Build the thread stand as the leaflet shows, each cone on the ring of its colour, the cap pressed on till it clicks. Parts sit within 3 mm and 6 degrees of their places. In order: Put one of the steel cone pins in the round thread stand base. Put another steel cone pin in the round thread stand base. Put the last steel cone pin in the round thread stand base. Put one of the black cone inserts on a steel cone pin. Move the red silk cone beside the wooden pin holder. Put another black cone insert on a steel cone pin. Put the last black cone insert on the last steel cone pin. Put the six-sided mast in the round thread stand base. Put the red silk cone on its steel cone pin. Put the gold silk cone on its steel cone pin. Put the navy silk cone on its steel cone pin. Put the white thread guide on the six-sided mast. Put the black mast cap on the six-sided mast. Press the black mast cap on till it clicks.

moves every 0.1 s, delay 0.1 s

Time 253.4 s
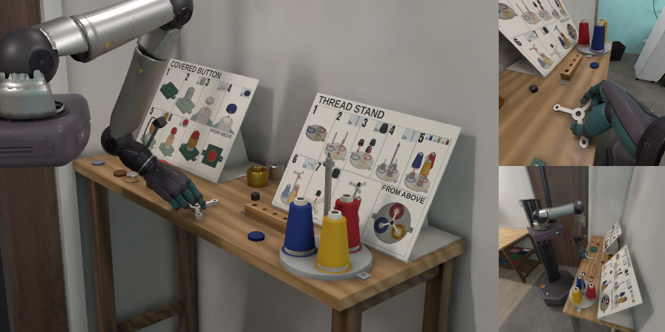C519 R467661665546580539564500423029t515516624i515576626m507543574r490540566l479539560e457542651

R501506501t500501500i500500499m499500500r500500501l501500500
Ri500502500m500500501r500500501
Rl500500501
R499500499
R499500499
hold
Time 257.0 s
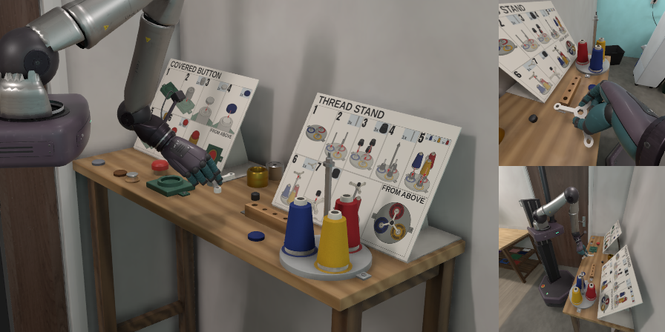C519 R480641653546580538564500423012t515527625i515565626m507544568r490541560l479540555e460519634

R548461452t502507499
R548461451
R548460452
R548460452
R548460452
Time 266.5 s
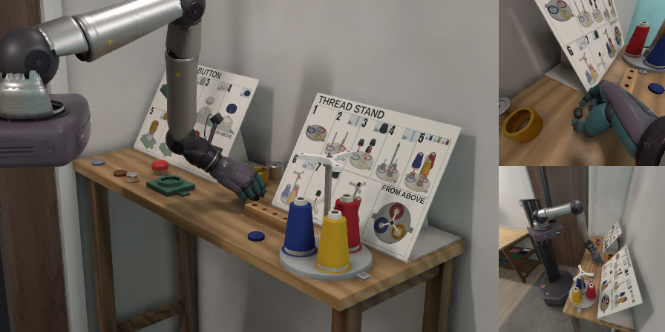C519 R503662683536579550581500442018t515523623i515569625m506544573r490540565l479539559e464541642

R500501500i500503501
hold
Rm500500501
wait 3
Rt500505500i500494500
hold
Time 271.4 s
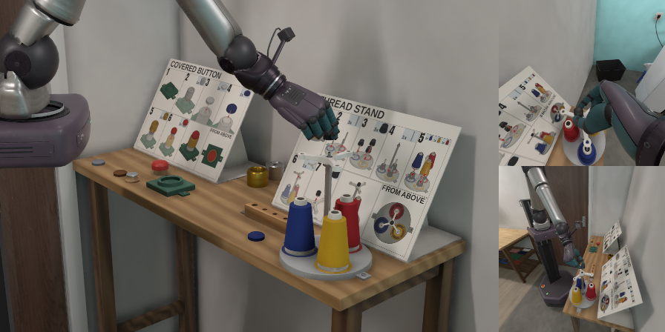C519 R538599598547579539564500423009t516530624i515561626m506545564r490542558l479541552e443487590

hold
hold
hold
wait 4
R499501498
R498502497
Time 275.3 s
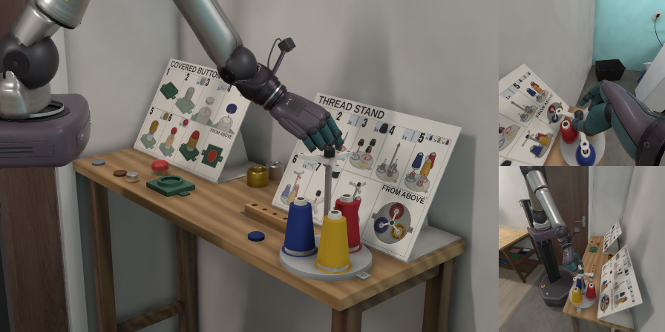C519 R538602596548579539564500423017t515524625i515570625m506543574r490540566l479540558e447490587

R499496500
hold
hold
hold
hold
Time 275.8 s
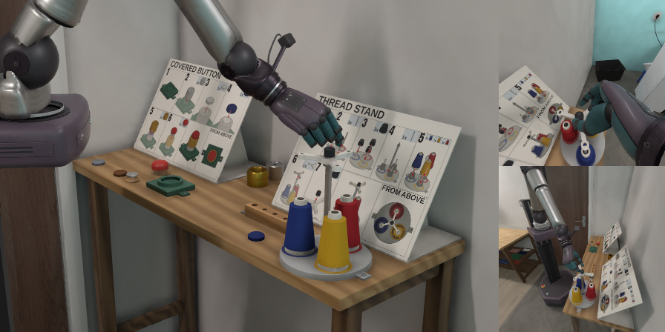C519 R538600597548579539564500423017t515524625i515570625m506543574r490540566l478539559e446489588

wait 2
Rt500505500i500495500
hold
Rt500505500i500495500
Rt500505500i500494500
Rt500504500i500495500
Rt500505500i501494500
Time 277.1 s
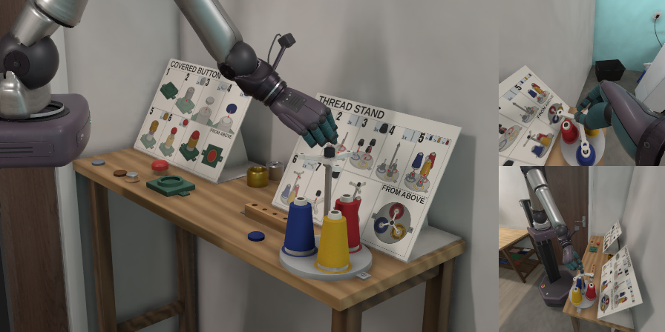C519 R538600597548579539564500423000t515538625i517554626m506543574r490540566l478539559e446489588

Rt500502499i500497499
R498501499t500507498i500493498m500500499r500500499l501500499
R498503500t500506498i500496498m500500497r500500497l501500498
R498505500t500506499i500497499
R498506500t501507498i501495498m500500497l500500498
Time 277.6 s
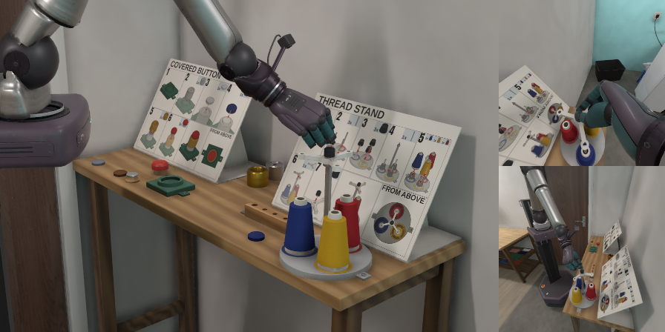C519 R538601597548579539564500423000t515540625i517551625m506544572r490540565l479539558e446489588

R499506500m500500498r500501498l500500498e505504496
R499506500i501494498m500500498r500501498e505504496
R499506500t500505498r500501498e505504496
R498507499500500501500t500508498i501490497e505505497
R498508499m500500499
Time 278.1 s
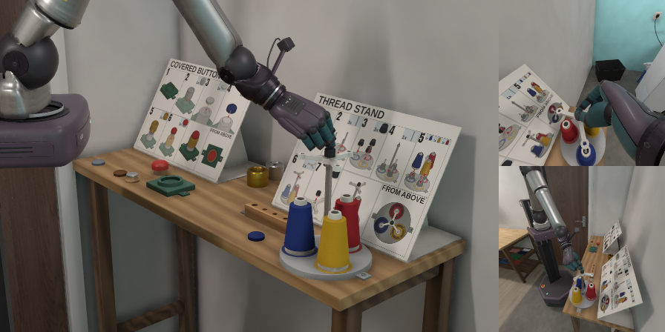C519 R538602597548578539564499423000t515541624i517551626m506544569r490541562l479539556e447490586

Rl500501499
R498505500t500509497r500501499
R499503501
R499499501
R499494501
R499492500
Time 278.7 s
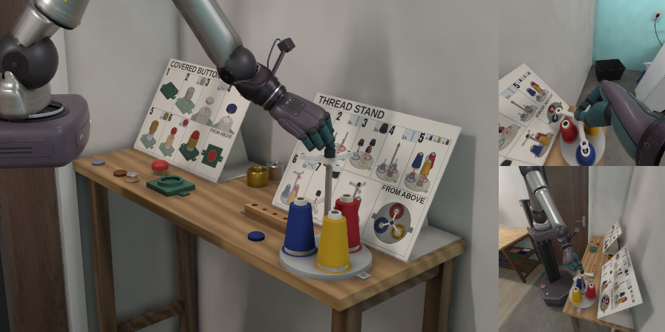C519 R538603597548579539564500423000t516540625i517551625m507544568r490542561l478541555e447490586

Rt500508498i501493498
R498494499t501509497i501492497
hold
Rt500504499i500499500m500500501r500500501l501499501
Rt501503499i500501500m500500503r500499502l501499502
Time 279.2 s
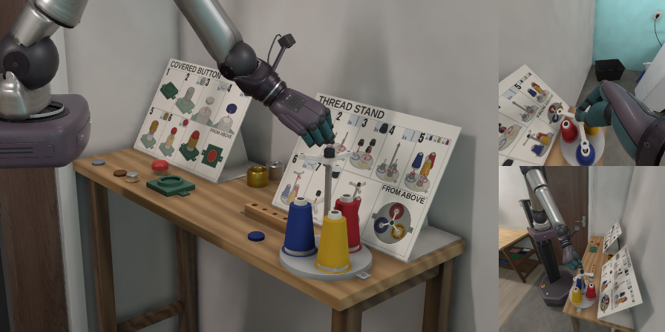C519 R538601597547579539564500423000t515540625i517550625m507544568r490542561l478541555e445489587

Rm500500504r500499503l501499503
Rt501509497i501494498m500500502r500500501l500500501
Rt500504499i500499500r500500501l500500501
Ri500501500m500500501r500500501l500500501
Rt500504499i501500500m500500502r500499502l500500502
Rt501506498i501497499m500500501r500500501l500500501
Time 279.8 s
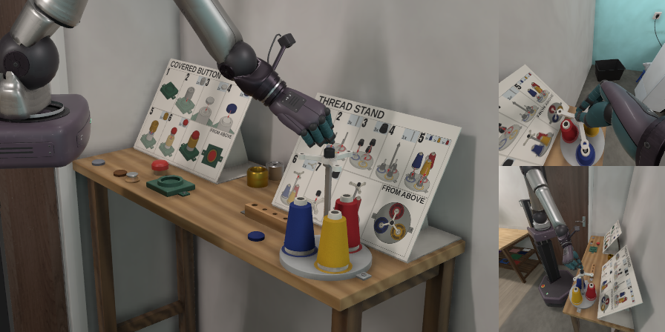C519 R538601597547579539564500423000t514539625i517551625m506543572r490541564l479539558e445489587

Rt501504499i500499500
hold
Rt500503499i499501500
R500499500t500497500i499505501m500500501r500500501
R501499500t500488500i498514501l500500501
R501498500t500483500i498520501
Ri499520500m500500501
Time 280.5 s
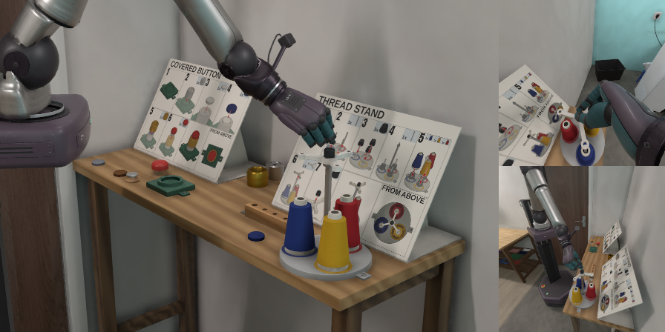C519 R538601597547579539564500423000t514536625i516555626m506543573r490541565l478539559e445489588

R500500499i500510499
R499502499t501497499i500503499
R499507499
R499511500
R499513500
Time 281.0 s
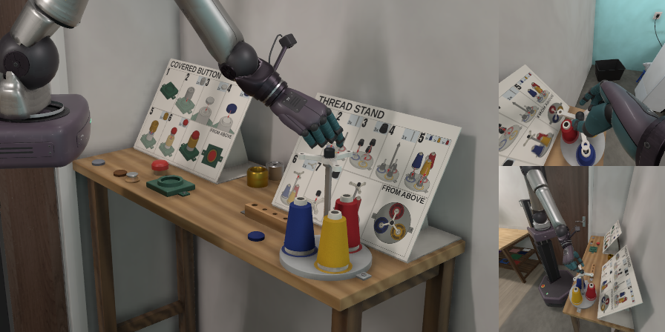C519 R539601597547579539564500423020t515522624i515572626m507543574r490541566l478539559e446489587

R499513500
R499510499t500501500
R499507499
R499504499
hold
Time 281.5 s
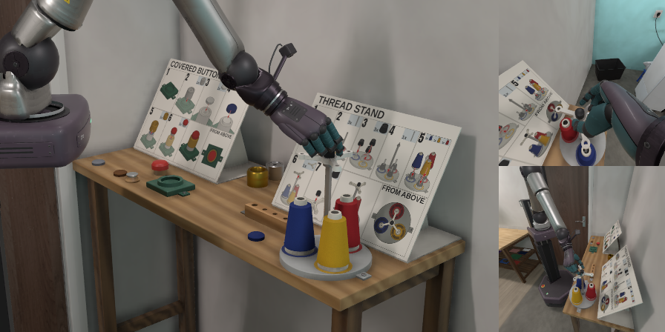C519 R539606597547579539564500423020t515523624i515572626m507543574r490541566l478539559e449492586

hold
hold
Rt500504500i500495500
hold
Ri500495500
Rt500503500i500494500
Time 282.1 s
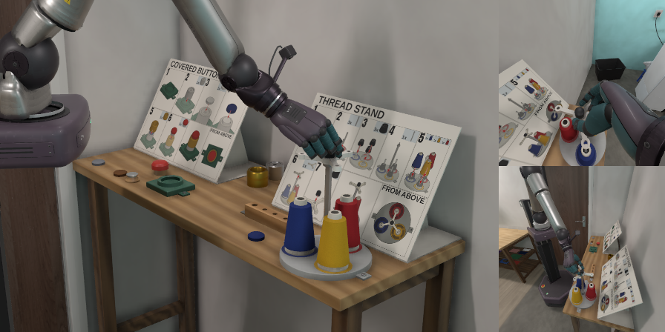C519 R539606597547579539564500423015t515526624i515568626m507543574r490541566l478539559e450492586

Rt500503500i500495500
Rt499503500i500494500
Rt500504500i501494500
Rt500501500i501496499
Rt501505499i501493498m500500497r500500498l501500498
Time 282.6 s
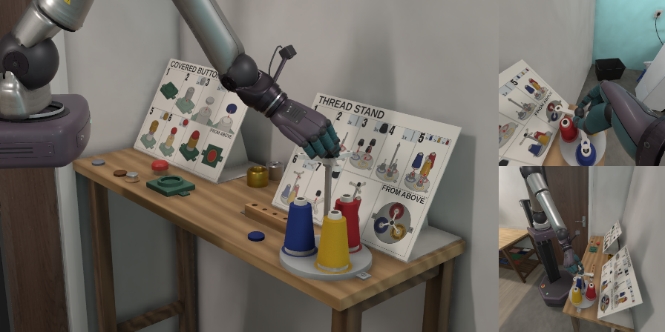C519 R539606597547579539564500423010t515528624i515562626m507543574r490541566l478539559e450492586

Rr500500497
Rt501509498i501493498m500500497l501500497
Rm500500497r500500497
Rt500508498m500500497r500500497l500500498
hold
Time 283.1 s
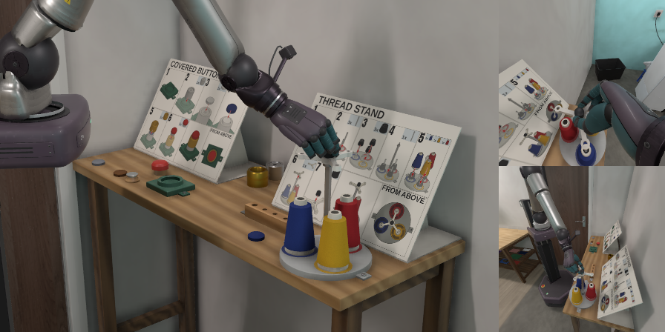C519 R539606597547579539564500423009t515529624i516561626m507544570r490540562l479539556e450492586

Rt500507498m500500497r500501498l500501498
hold
hold
R499498499
R499497499
R499496499
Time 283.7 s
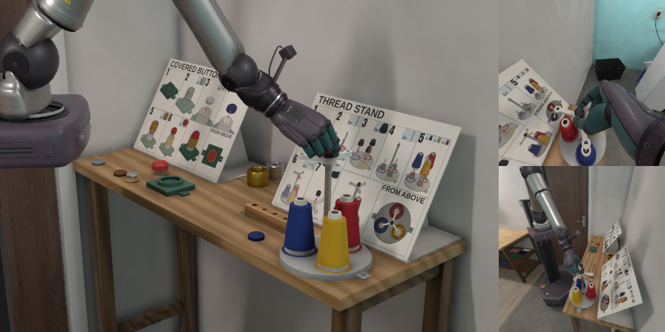C519 R539606597547579539564500423009t515529624i516561626m507544567r491541560l479540554e450492586

R499496499t502507499r499501499l500500499
R499496500
hold
hold
hold
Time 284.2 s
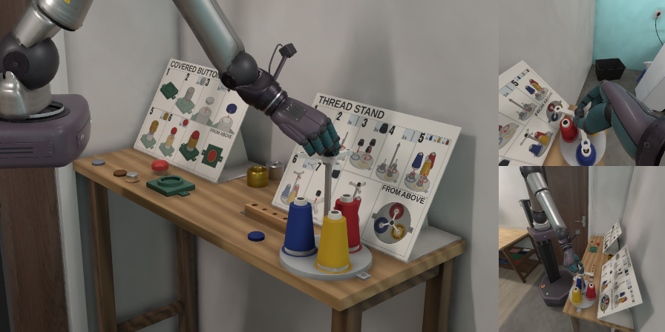C519 R539605597547579539564500423009t515529625i516561626m507544567r490542559l478540553e449492586

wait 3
R499500499
R498502499
R498503499
hold
R499501499
hold
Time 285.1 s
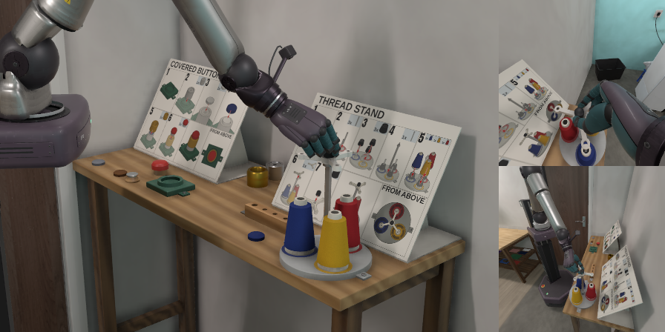C519 R538606597547579539564500423009t516529625i516561626m507544567r490542559l478540553e450492586

hold
Rt501505499i500495499
R499499500t500502500i500498500
R499498500t500499500i500501500
R498496499t500497500i500503500
R494488495t500495500i500505500
R487479490t500488499i500514499m500500502r500500502l500499502
R476474480t500493499i500511499m500499504l501498503
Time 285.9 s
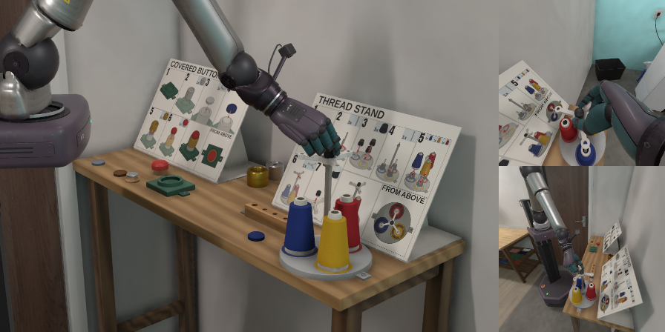C519 R538605596547579539564500423015t516525625i516565626m507544567r490542559l478540553e449492586

R465473471m500498504r500497504l501498503
R454476462i499501500m500500505r500498504l501499503
R447480456
R444483454r500500502
R446485455r500500502l500500501
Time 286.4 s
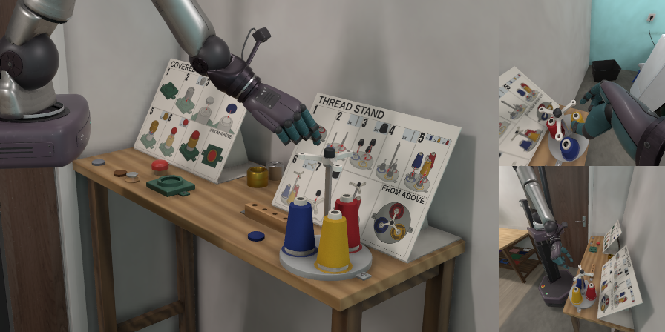C519 R523596584547579539563500423025t516519624i515574625m507543573r490540564l479538558e435483580

R454488463l500500501
R465491472
R477494483l500501501
R487496490
R493498495m499500501
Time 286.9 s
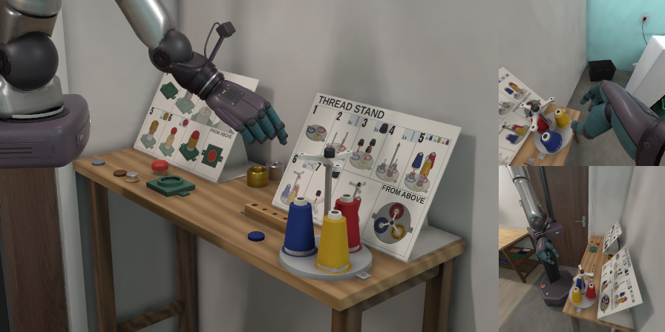C519 R509592572547579539564500423025t516519624i515574625m507543574r490540566l478539559e419478574

hold
hold
hold
hold
hold
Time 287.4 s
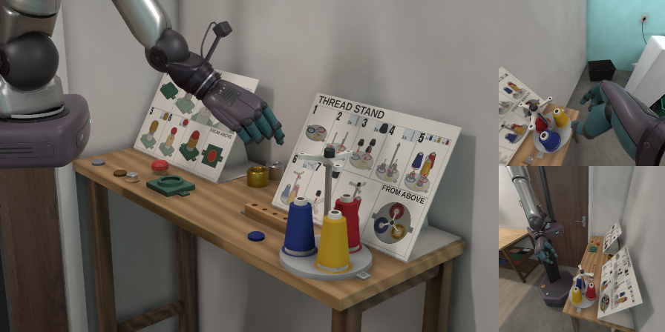C519 R508591571547579539564500423025t516519624i515574625m506543574r490540566l478539559e418478573

hold
hold
hold
hold
hold
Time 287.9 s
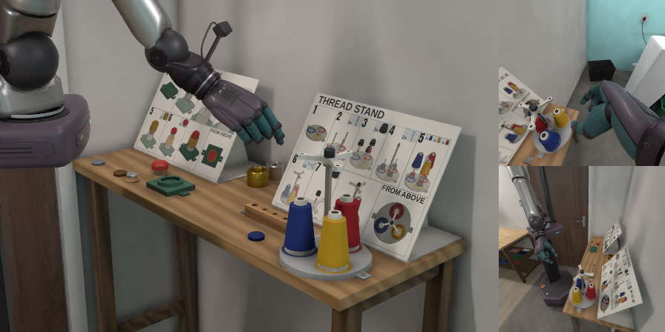C519 R508591571547579539564500423025t516519624i515574625m506543574r490540566l478539559e418478573

done
